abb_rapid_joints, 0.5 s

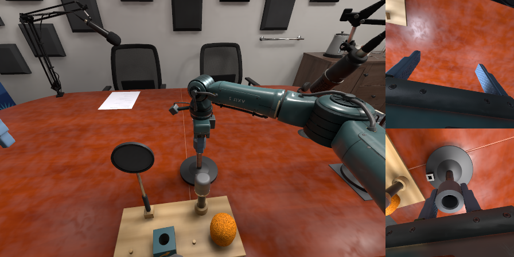R joints 90 17 -91 70 -90 89 -34, 550 -72 140, 1 0 -100, 100 -5 1, 42. L joints 132 71 -110 100 -74 107 -152, 401 399 314, 0 0 -100, 0 100 0, 110. Torso joints 330. Base. Camera 116 -8 524, 81 -7 -58, -9 -100 0
T_ROB_R: MoveAbsJ [89.7,16.8,-90.9,69.8,-90.2,88.9,-34.3], vmax, fine, tool0;
T_ROB_R: g_MoveTo 42.4;
T_ROB_L: MoveAbsJ [132.1,71.4,-110.5,99.6,-73.9,107.2,-151.6], vmax, fine, tool0;
T_ROB_L: g_MoveTo 110.0;
Set_torso [329.7];
Set_base [0.0,0.0,0.0];

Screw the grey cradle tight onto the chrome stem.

T_ROB_R: MoveAbsJ [89.5,16.7,-90.5,69.6,-90.3,88.9,29.9], vmax, fine, tool0;
T_ROB_R: g_MoveTo 32.8;
Set_base [-0.1,0.0,0.0];
